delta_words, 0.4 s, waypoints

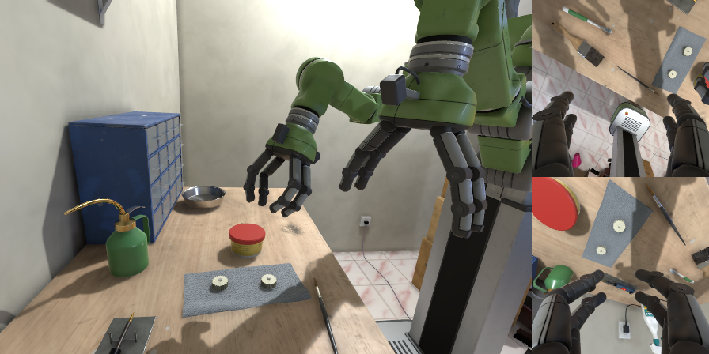R 16 186 458, -34 88 -34, 71 0 -70, 43, tips 18 -30 147, 18 29 147, -18 29 147, -18 -29 147. L 179 115 317, -7 100 -5, -56 0 83, 126, tips 18 74 147, 18 -74 147, -18 -74 147, -18 74 147. Camera 376, 2 29 96, 100 -5 0

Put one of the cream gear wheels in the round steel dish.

R down 82 open 1t500500500i500500500m500500500r500500500 L down 82
